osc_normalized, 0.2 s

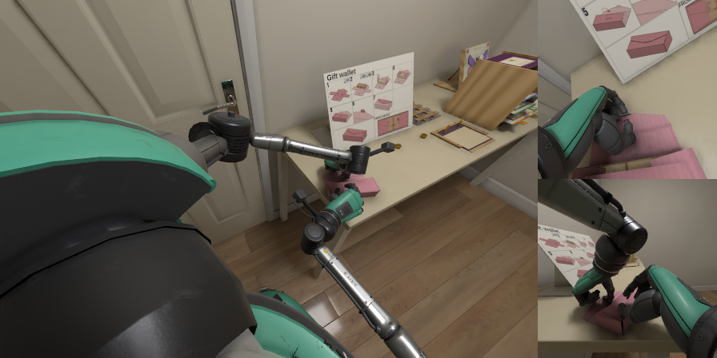R 488 159 53, 74 41 -53, 66 -55 50, 6, tips 16 32 124, 16 62 126, 6 44 75, -9 40 66, -22 39 60. L 600 214 -2, 23 -10 -97, -51 -86 -4, 6, tips 17 -32 106, 18 -64 108, 6 -43 74, -10 -40 66, -22 -39 59. Base. Head 45 45. Camera 101 57 514, 43 50 -75, 70 -71 -7

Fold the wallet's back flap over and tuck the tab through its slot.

[0.000, 0.000, 0.000, 0.000, 0.000, 0.000, 0.66, -0.001, -0.007, -0.003, 0.000, 0.000, 0.000, 0.000, 0.000, 0.000, 0.000, 0.000, 0.000, 0.000, 0.000, 0.000, -0.007, -0.009, 0.006, 0.034, -0.028, 0.007, 0.85, 0.000, 0.000, 0.000, 0.000, 0.000, 0.000, 0.000, 0.000, 0.000, 0.000, 0.000, 0.000, 0.000, 0.000, 0.000, 0.000, 0.000, 0.000, 0.000, 0.000]
